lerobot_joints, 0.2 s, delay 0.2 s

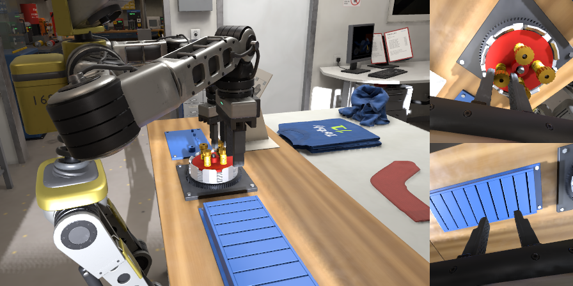R joints 80 102 -64 132 102 -100 43, 261 -384 202, 1 0 -100, 19 98 1, 40. L joints 91 -2 -95 90 -89 85 18, 359 -94 106, 0 0 -100, -96 -29 0, 23. Torso joints 434. Base. Camera -13 -915 468, 37 85 -37, 91 -41 -2
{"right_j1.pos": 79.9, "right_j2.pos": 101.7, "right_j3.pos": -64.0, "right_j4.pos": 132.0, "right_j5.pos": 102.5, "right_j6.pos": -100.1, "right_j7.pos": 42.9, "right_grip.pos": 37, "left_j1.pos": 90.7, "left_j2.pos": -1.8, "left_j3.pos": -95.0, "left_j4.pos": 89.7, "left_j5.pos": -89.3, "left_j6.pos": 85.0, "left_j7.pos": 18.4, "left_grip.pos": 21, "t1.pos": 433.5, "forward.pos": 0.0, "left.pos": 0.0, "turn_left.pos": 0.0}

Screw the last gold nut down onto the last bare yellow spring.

{"right_j1.pos": 79.9, "right_j2.pos": 101.7, "right_j3.pos": -64.0, "right_j4.pos": 132.0, "right_j5.pos": 102.5, "right_j6.pos": -100.1, "right_j7.pos": 42.9, "right_grip.pos": 37, "left_j1.pos": 90.5, "left_j2.pos": -1.8, "left_j3.pos": -94.8, "left_j4.pos": 89.8, "left_j5.pos": -89.5, "left_j6.pos": 85.2, "left_j7.pos": -33.3, "left_grip.pos": 0, "t1.pos": 433.5, "forward.pos": -0.1, "left.pos": 0.0, "turn_left.pos": 0.0}
